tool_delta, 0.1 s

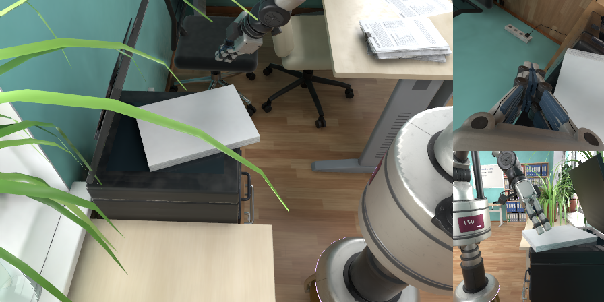R -4 647 826, -44 82 37, 5 43 -90, 0. Camera 1061, 0 80 60, 100 0 0

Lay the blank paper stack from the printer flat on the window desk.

R478503517504486469500
